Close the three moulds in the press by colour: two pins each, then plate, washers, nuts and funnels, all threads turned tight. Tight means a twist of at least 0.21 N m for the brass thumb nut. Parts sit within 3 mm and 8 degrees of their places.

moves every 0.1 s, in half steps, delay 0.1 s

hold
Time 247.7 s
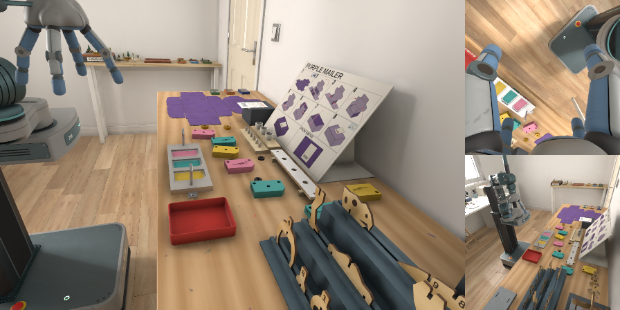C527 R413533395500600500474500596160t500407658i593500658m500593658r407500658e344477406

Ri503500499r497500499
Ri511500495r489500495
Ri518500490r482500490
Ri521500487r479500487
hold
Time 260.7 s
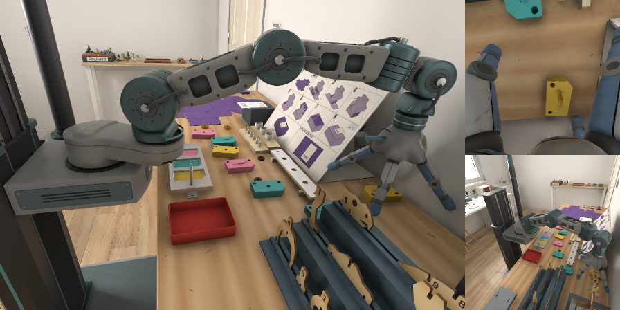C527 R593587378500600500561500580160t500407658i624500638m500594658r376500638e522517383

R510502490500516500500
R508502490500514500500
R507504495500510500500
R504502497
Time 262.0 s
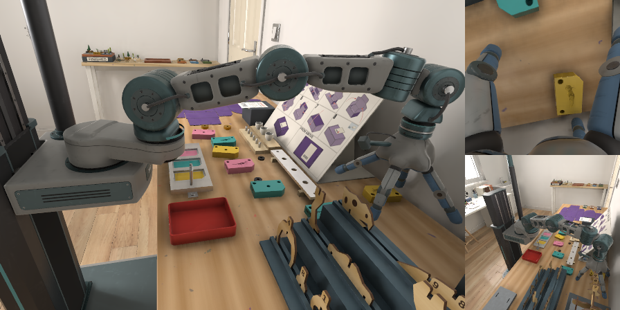C527 R595590375500600500571500570160t500407658i624500638m500594658r376500638e524523382

R500518500
R500514500
R498510500
R496506499
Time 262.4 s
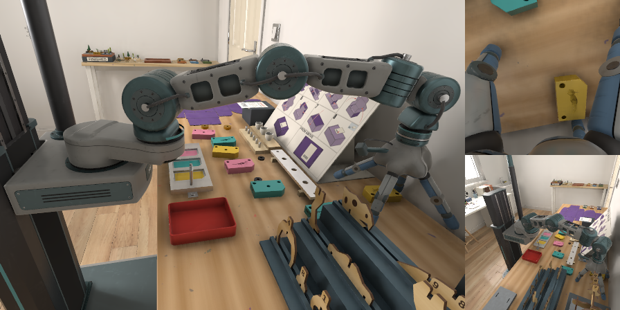C527 R596594375500600500572500569160t500407658i624500638m500594658r376500638e524523382

R493502497
R491500496
R491498496
R489498494500498502500
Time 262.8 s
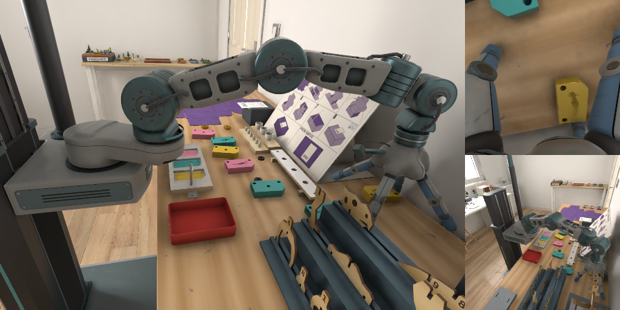C527 R594594375500600500572500569160t500407658i624500638m500594657r376500638e523520382

R488498492500494502500
R486500489500492502500
R485500487502492502500
R483500485502490502500
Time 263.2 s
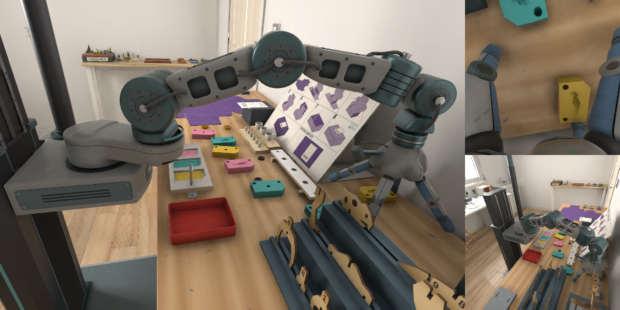C527 R591594373499600500569500572160t500407658i624500638m500594657r376500638e521517380

R482500483502490502500
R483498485500490502500
R481498485500490502500
R483498485502490502500
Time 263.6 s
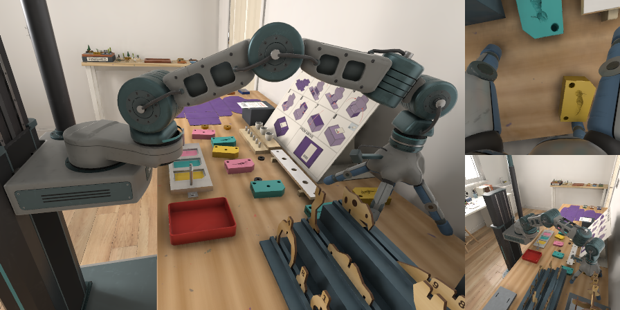C527 R587594369498600501563500578160t500407658i624500638m500594657r376500638e519513377

R483498485502492502500
R486500489500492502500
R486500491500492502500
R488500490500494502500
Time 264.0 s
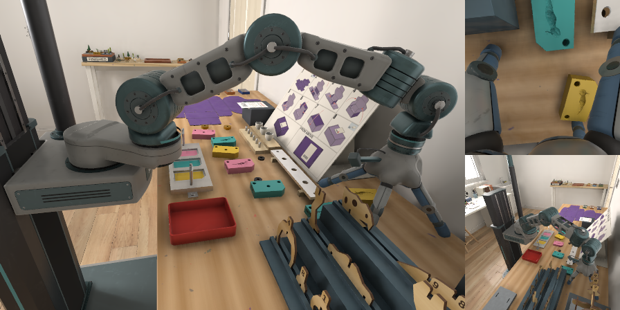C527 R584594367497600502558500581160t500407658i624500638m500594657r376500638e517511375

R490500490500494502500
hold
hold
hold
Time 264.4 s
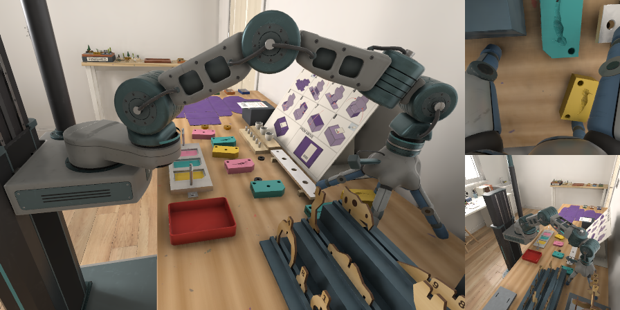C527 R583594365496600502556500583160t500407658i624500638m500594657r376500638e517510374

R503494504t500507500m500492500
R505488505t500512500m500488500
R505484507t500511500m500488500
R505480507t500511499m500489499
R506478509t500511500m500489500
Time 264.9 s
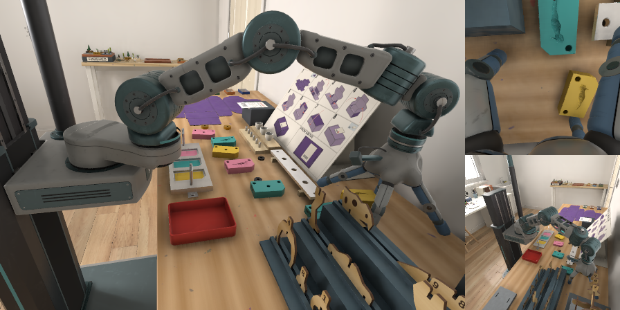C527 R584592366496600502556500583147t500417658i624500638m500584658r376500638e517510375

R506480509t500511500m500489500
R502488512500498500500t500512500m500488500
R500494512t500511500m500488500
R499498515500496500500t500511500m500489500
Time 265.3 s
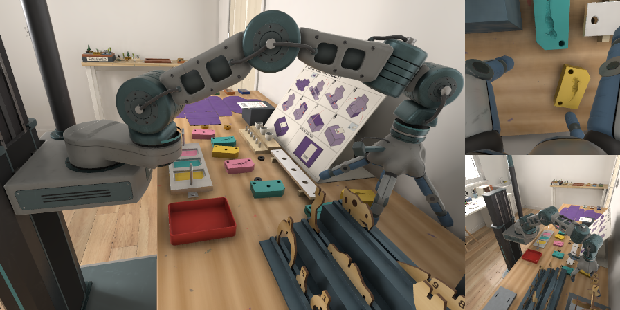C527 R585588368496600502555500583122t500430658i624500638m500571658r376500638e517509376

R498498513500496500500t500512500m500488500e496498499
R498498513500496498500t500512500m500488500
R498498511500496498500t500512500m500488500
R499498515500496498500t500512500m500488500
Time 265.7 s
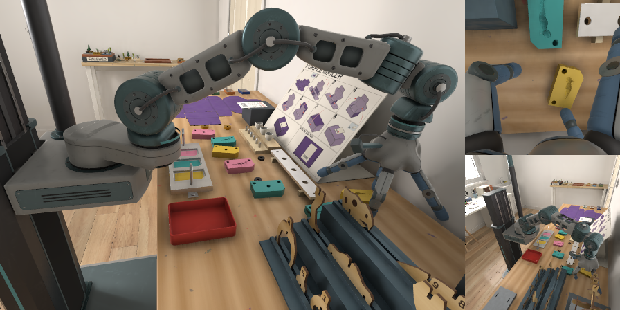C527 R584587371497600502553500585091t500447658i624500638m500556658r376500638e516508377

R499498515500496498500t500505500m500488500
R498498513500494498500t500506500m500495500
R498500513m500495500
R498498513500496500500t500507498i499500501m500492498r501500501
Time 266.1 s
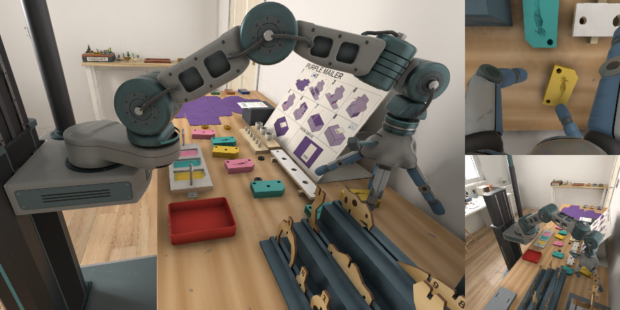C527 R584587374498600502550500587071t500456658i624500638m500545658r376500638e515506378

R498498513500494500500t500501500i499500500m500498500r501500500
R498498513498494498500i499500500m500499500r501500500
R498498513498496498500i500500499r500500499
R499498515500496498500t500499500i501500499
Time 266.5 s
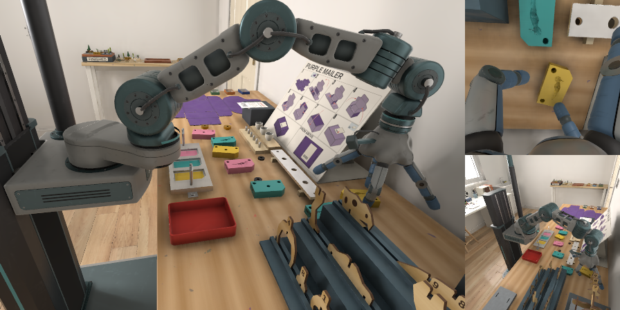C527 R584587376498600501547500588064t500458657i623500639m500542657r377500639e515506379

R498500513500496498500i500500501r500500501
R498498513500496500500i501500500r499500500
R498496513500496500500
R498498513500496498500
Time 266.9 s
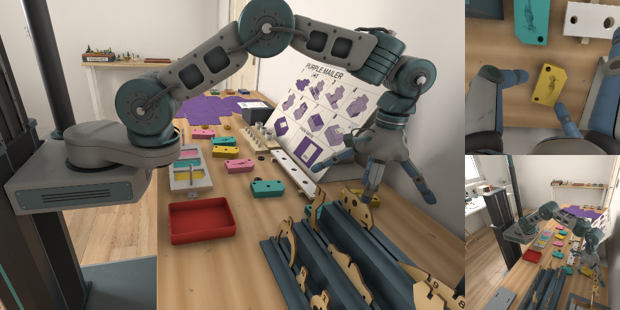C527 R583586379499600500544500590066t500457657i624500638m500542658r376500638e514504381

R498500513500496498500
R498500511
R499498506500498500500
hold
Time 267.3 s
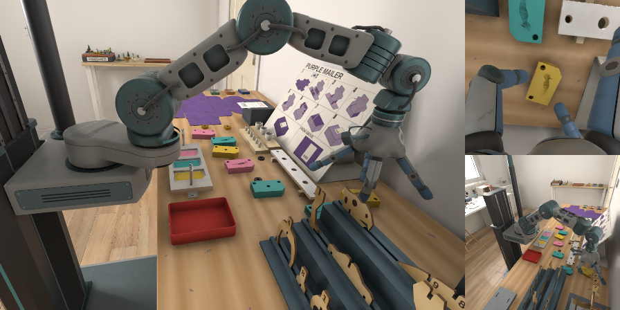C527 R583586382500600500542500591066t500457657i624500638m500542658r376500638e513503382

hold
R500500500
hold
R500502500
R498508500
R498516498
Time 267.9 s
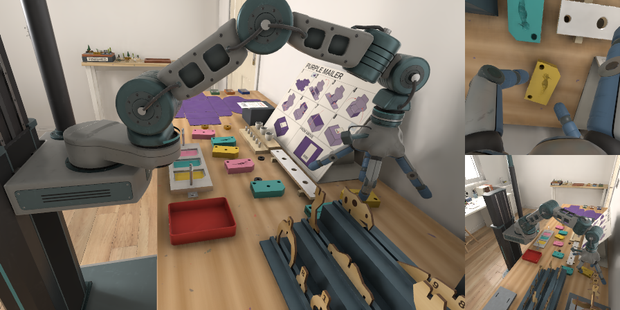C527 R583586382500600500541500591066t500457657i624500638m500542658r376500638e513503382

R498522498
R500524498
R498522500
R500516500
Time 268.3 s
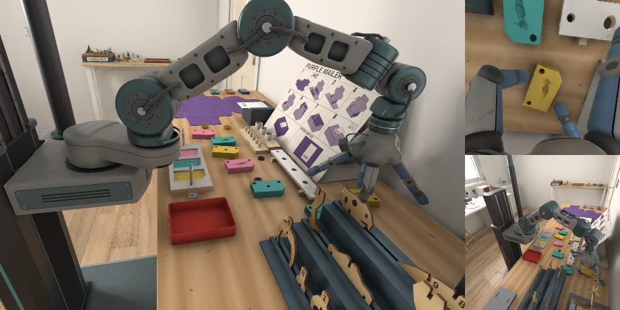C527 R583592382500600500541500591066t500457657i624500638m500542658r376500638e514504382

R500508500
hold
hold
hold
Rt500510500i504500496m500490500r496500495
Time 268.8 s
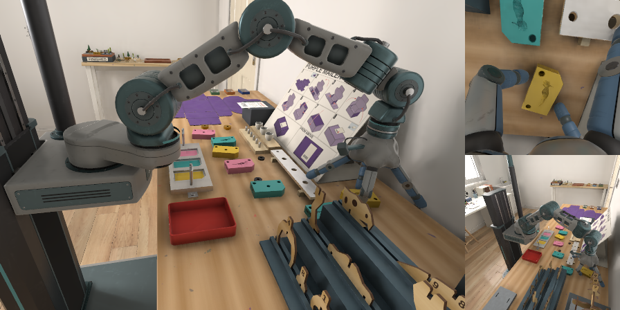C527 R583593382500600500541500591066t500457657i624500638m500542658r376500638e514505382

hold
Ri504500496
Rt500504500
Rt500505499m500494499
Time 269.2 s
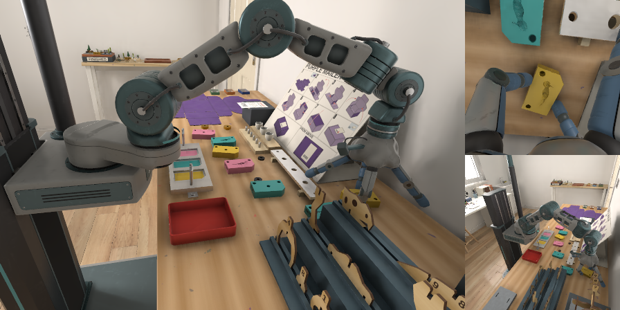C527 R583593382500600500541500591051t500465658i628500634m500535658r372500634e514505382

Rt500506499m500492498
Rt500507498m500489497
Rt500508498m500487497
Rt500508498m500486496
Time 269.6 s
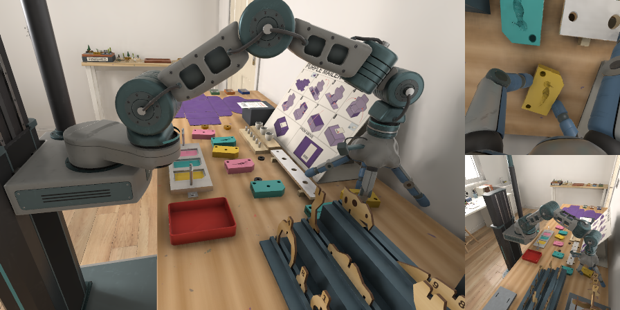C527 R583593382500600500541500591049t500467658i628500634m500535658r372500634e514505382

Rt500509497m500485495
hold
hold
R500478500
R498450500500502500500
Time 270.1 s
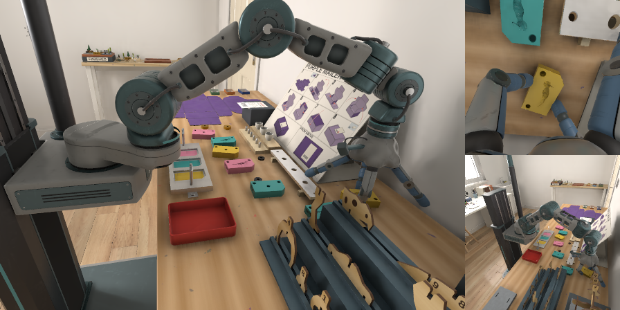C527 R583592382500600500541500591048t500467658i628500634m500534658r372500634e514505382

R490422502500510500500
R477408507500522500500
R447420512500544500500
R420444520500564502500
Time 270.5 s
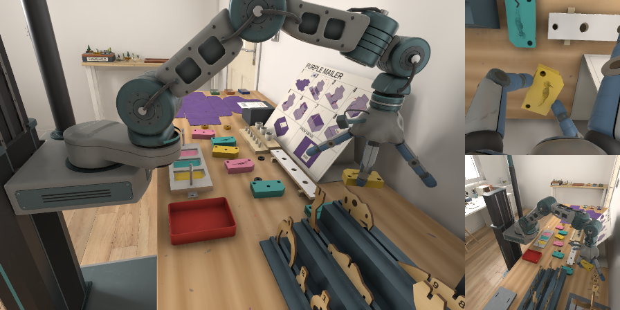C527 R577575383501600500557499582048t500467658i628500634m500534658r372500634e506495383

R410464521500572502500
R414474521500574502500
R418478520500576502500
R420478520500576502500
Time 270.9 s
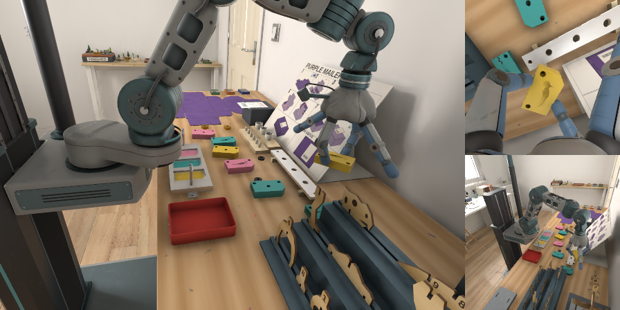C527 R559568387501600500591499542048t500467658i628500634m500534658r372500634e489482385

R420480520500574502500
R422480519500574502500
R422480519500574502500
R420478520500574502500e424484507
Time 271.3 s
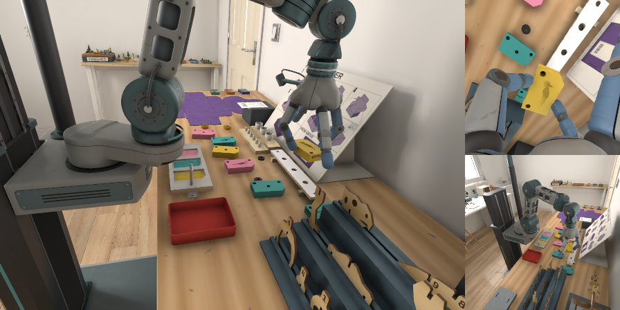C527 R545564391501600500600499495048t500467658i628500634m500534658r372500634e478478387

R416478520500574502500
R414478519500574502500
R418478520500568502500
R422478519500558502500
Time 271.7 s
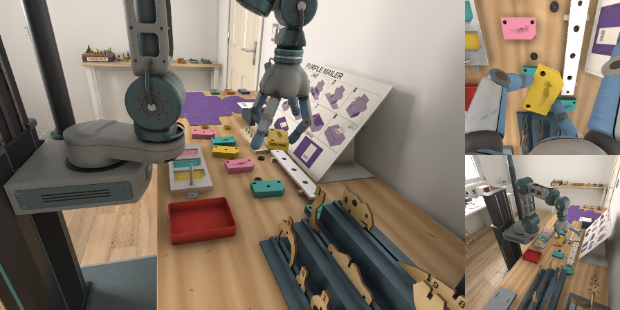C527 R527560395501600500583499444048t500467658i628500634m500534658r372500634e460475389

R438482514500542502500
R453488511500528502500
R475494507500516502500
hold
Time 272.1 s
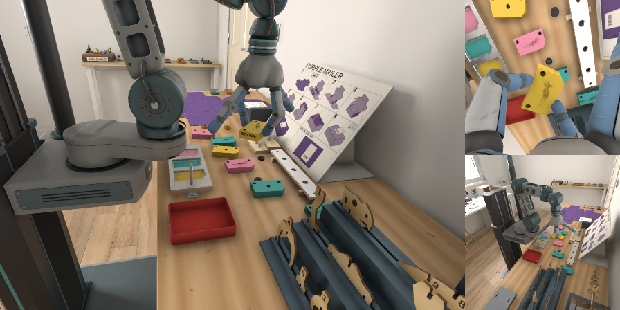C527 R515557397500600500564499423048t500467658i628500634m500534658r372500634e445477391

hold
hold
B496500500
B484500500
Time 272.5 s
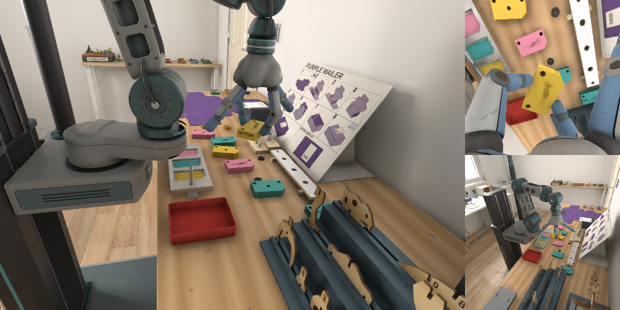C527 R515557398500600500563500422048t500467658i628500634m500534658r372500634e444477392

B468500500
B455500500
B450500499
B451500499
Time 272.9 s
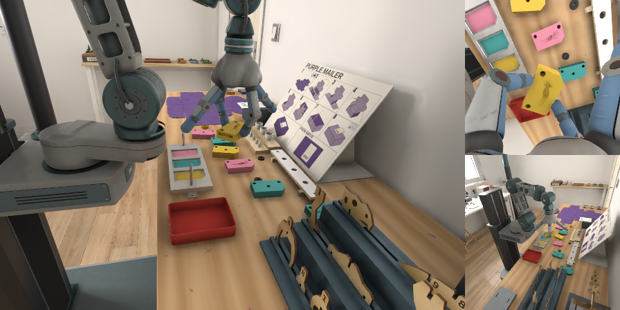C527 R497556393500600500563500422048t500467658i628500634m500534658r372500634e427477387

B458500499
B471500500
B487500500
hold
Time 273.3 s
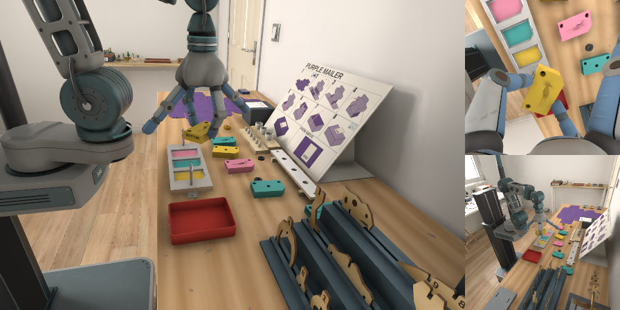C527 R484556390500600500563500422048t500467658i628500634m500534658r372500634e414477384

hold
hold
hold
hold
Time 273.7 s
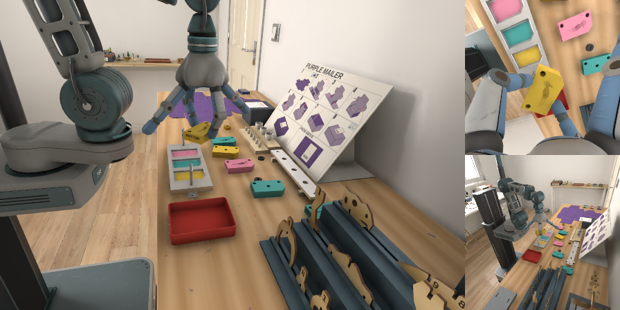C527 R485557390500600500563500422048t500467658i628500634m500534658r372500634e414477384

hold
Re500500520
Re498500541
Re499500549
Re501500549
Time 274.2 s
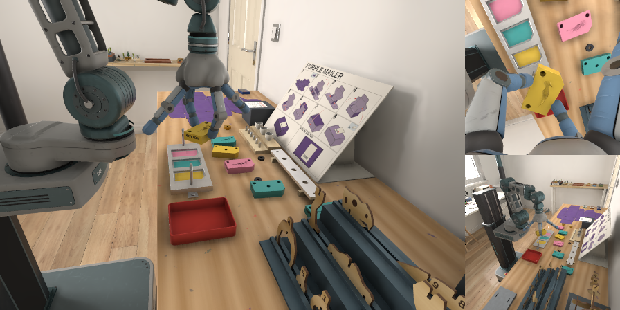C527 R485557390500600500563500422048t500467658i628500634m500534658r372500634e414477389

Re503498548
Re505498548
Re507498547
Re509496545
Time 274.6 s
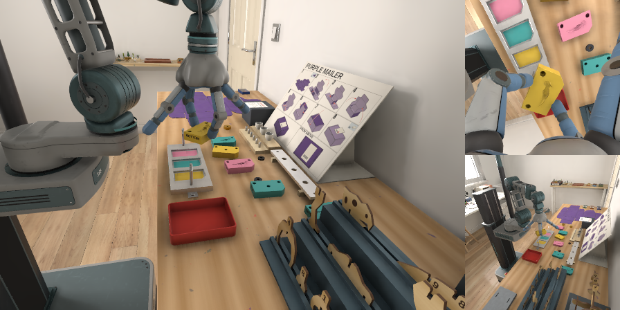C527 R485557390500600500563500422048t500467658i628500634m500534658r372500634e415477399

Re510496543
Re510496539
Re511496537
Re511496535
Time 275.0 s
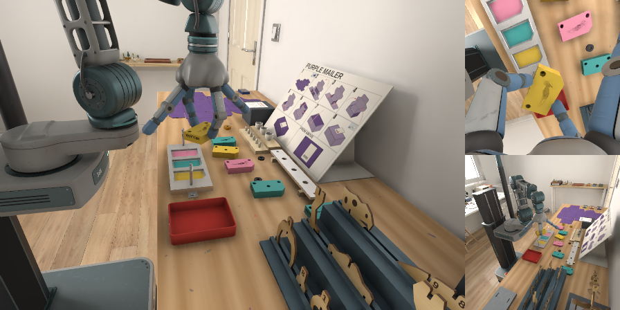C527 R485557390500600500563500422048t500467658i628500634m500534658r372500634e417476408

Re510496533
Re510496529
Re509496525
Re509498523
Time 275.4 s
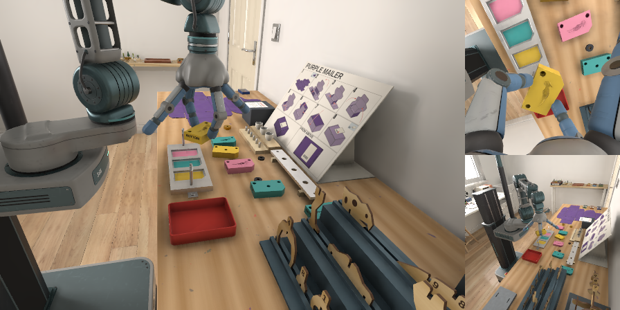C527 R485557390500600500563500422048t500467658i628500634m500534658r372500634e419475414

hold
Re505502515
R500500500500502500500
R491514508500512500500
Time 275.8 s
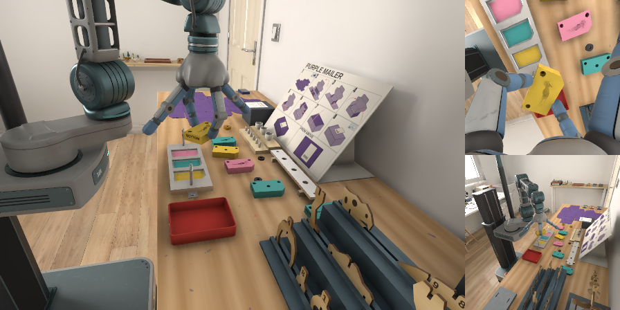C527 R485557390500600500563500422048t500467658i628500634m500534658r372500634e421475418

R484530513498526500500
R476544521498546500500
R471552528500560500500
R471558528500570498500
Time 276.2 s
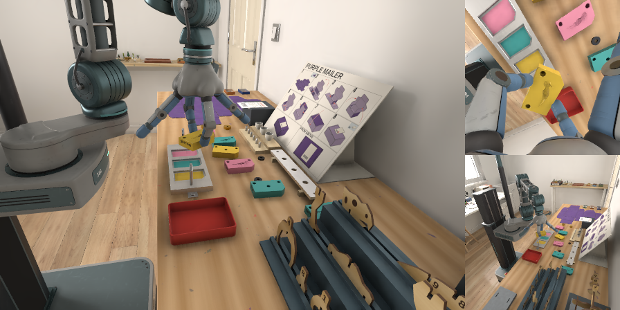C527 R481564394500600499542500409048t500467658i628500634m500534658r372500634e419475420

R472562526500572498500
R476568521500564500500
R482572514502550500500
R491562506502528500500
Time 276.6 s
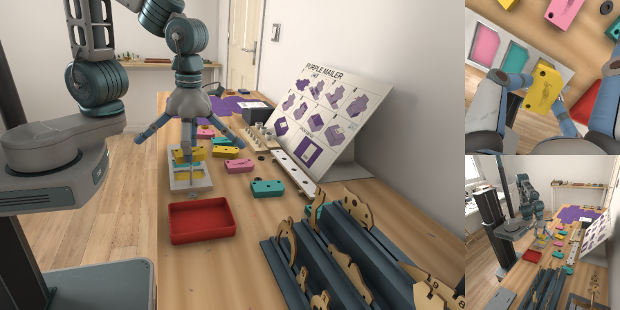C527 R476578398500600500495499400048t500467658i628500634m500534658r372500634e418476422

R496548503500510500500
R500528502
R500510500
hold
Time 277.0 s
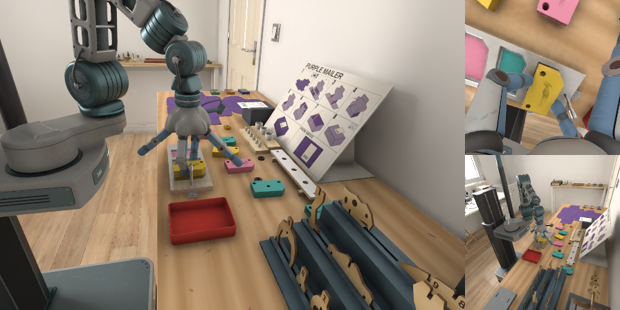C527 R475587399499600500486500401048t500467658i628500634m500534658r372500634e423476420

hold
hold
R500502500
R500506500
R500508498
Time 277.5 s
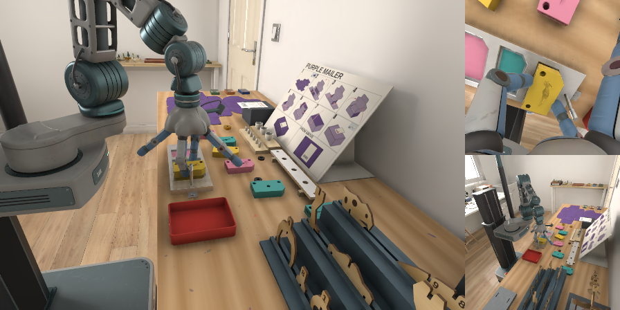C527 R475587399500600500487500401048t500467658i628500634m500534658r372500634e423476420

R500508498
R498508500
R498508500
R500508500502500498500
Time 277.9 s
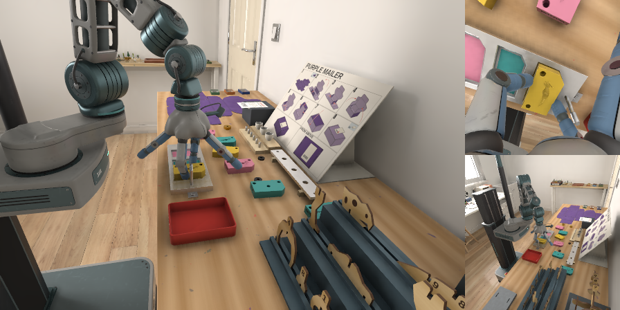C527 R475589399500600500487500401048t500467658i628500634m500534658r372500634e424476419

R500508500
R500504500500500500500
hold
hold
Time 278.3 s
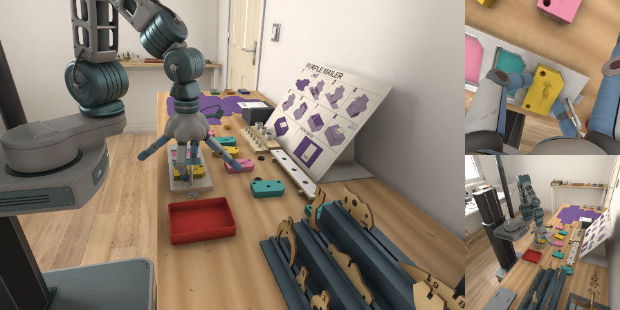C527 R475590399500600500487500401048t500467658i628500634m500534658r372500634e425477419

Rt500500499m500499500
R500498500t500501500m500499500
R500496500t500498500m500502500
R500490500t500497500m500504500
R500472500t500491499i499500501m500508499r501500501
